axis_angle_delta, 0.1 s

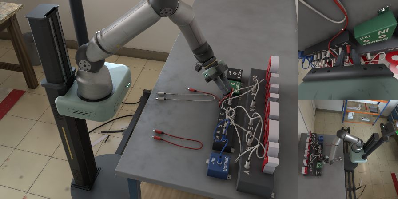R 578 164 896, 65 -34 -68, 46 89 -1, 23. Base. Camera 589 -947 1764, -24 72 -65, 96 28 -4

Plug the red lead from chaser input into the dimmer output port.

position: -2.4 1.3 2.8; rotation: 0.46 0.88 0.11 4.6
base: 0.0 0.0 0.0
